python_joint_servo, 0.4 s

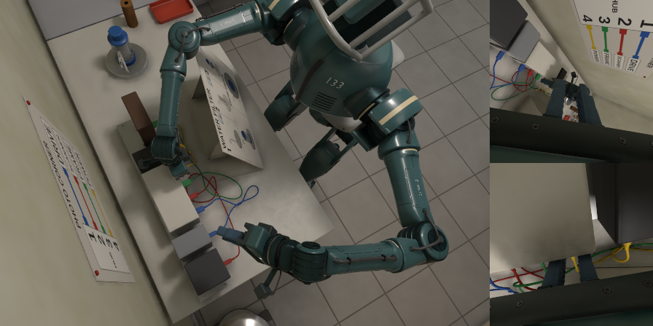R joints 91 15 -110 66 -75 76 -125, 534 -85 60, -11 2 -99, -13 -99 0, 19. L joints 97 59 -79 90 122 -57 -127, 567 206 351, 43 -72 -55, 21 -52 83, 19. Torso joints 348. Base. Camera 643 289 1134, -26 -23 -94, -80 59 7
right.servo_j([1.595, 0.267, -1.919, 1.151, -1.306, 1.333, -2.183])
right.gripper.move(0.019)
left.servo_j([1.697, 1.038, -1.384, 1.566, 2.121, -0.997, -2.217])
left.gripper.move(0.019)
torso.move(0.348)
base.move(0.000, 0.000, 0.000)

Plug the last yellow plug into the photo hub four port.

right.servo_j([1.679, 0.337, -1.892, 1.265, -1.284, 1.392, -2.143])
